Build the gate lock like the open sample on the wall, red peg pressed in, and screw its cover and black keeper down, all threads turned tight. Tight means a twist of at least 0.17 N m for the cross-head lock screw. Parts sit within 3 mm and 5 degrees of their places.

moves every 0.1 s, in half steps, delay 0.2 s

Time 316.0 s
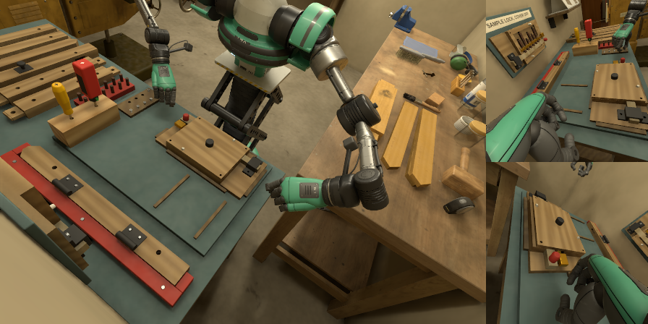C550 R461659434502600491534491407001t518535604i519557605m506543573r490540565l479539558e417590534 L555631330497593536600501505012t518472607i518434608m507456574r490460566l479461559e608603387

R451506549498504499500m500500502
R450510548
R450514548501502498500
R452520547501504498500
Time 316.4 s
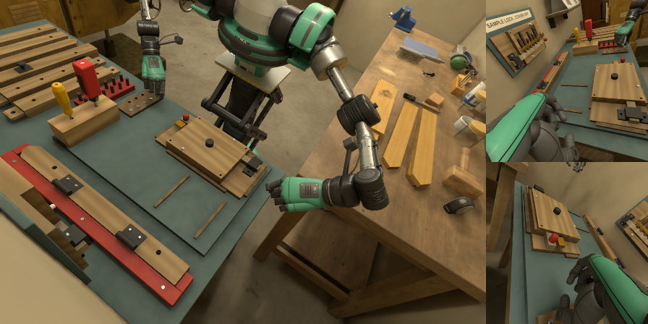C550 R451660445503599490532489406010t518529607i518564608m506543574r490540566l478539559e424589551 L555631330497593536600501505012t518472607i518434608m507456574r490460566l479461559e608603387

R455528546500504500500e530500543
R462528539e525504534
R471522529500502500500
R482510516
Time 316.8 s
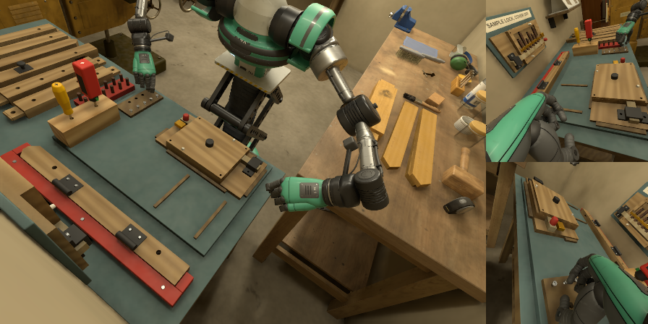C550 R441666455503599489529489405010t518529607i518565608m506543574r490540566l478539559e430589560 L555631330497593536600501505012t518472607i518434608m507456574r490460566l479461559e608604387

R493504506
hold
R500500500500500500500
hold
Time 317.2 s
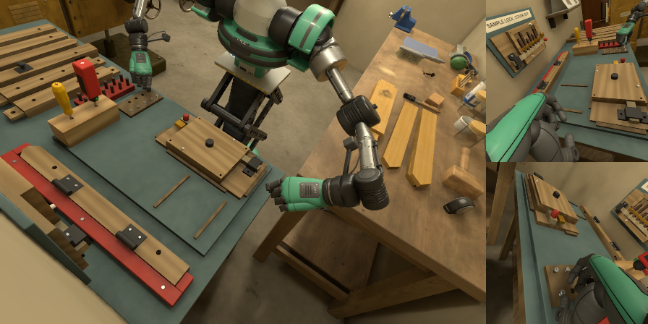C550 R439667457503599489529489405010t518529607i518565608m506543574r490540566l478539559e432589561 L555631330497593536600501505012t518472607i518434608m507456574r490460566l479461559e608604386

hold
R499514502
R498526504
R499522502
R500512500
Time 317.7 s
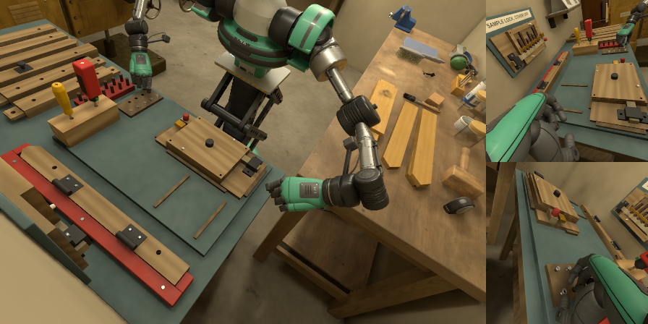C550 R438671458503599489529489405010t518529607i518565608m506543574r490540566l478539559e431589560 L555631330497593536600501505012t518472607i518434608m507456574r490460566l479461559e608604387

hold
hold
hold
Rt500502501i500497500
Rt500505501i500495500
